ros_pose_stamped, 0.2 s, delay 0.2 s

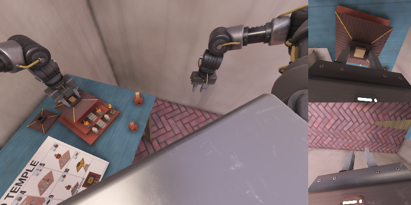R 401 -447 124, 0 0 -100, 45 89 0, 31. L 615 157 157, 0 0 -100, 50 -86 0, 52. Base. Camera 112 -32 716, 47 -24 -85, -46 -89 0
right_pose: {position: {x: 0.4011, y: -0.4473, z: 0.1237}, orientation: {x: -0.232, y: -0.973, z: -0.001, w: 0.001}}
right_gripper: {position: 0.0311}
left_pose: {position: {x: 0.6154, y: 0.1567, z: 0.1568}, orientation: {x: 0.965, y: 0.262, z: 0.000, w: 0.000}}
left_gripper: {position: 0.0517}
base: {forward: 0.0000, left: 0.0000, turn_left: 0.000}

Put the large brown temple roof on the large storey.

right_pose: {position: {x: 0.4010, y: -0.4473, z: 0.1236}, orientation: {x: -0.232, y: -0.973, z: -0.001, w: 0.001}}
left_pose: {position: {x: 0.6155, y: 0.1565, z: 0.1556}, orientation: {x: 0.965, y: 0.262, z: 0.000, w: 0.000}}
left_gripper: {position: 0.0617}
base: {forward: 0.0002, left: 0.0000, turn_left: 0.000}
